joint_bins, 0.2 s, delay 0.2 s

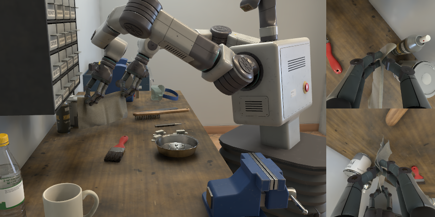R joints 114 -2 -103 63 -70 55 58, 584 243 139, 22 46 -86, -97 -2 -25, 0, tips 0 -7 147, 12 5 148, -12 4 148. L joints -30 135 32 93 -88 83 36, 583 431 141, 13 52 -85, 99 2 16, 0, tips 0 9 146, 12 -4 148, -12 -4 148. Torso joints 219. Camera -420 1184 453, 62 -74 -27, -77 -64 1

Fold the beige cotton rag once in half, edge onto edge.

127 126 128 122 128 128 124 1 128 128 128 128 128 128 128 128 128 120 125 140 123 121 133 127 0 128 128 128 128 128 128 128 128 128 129
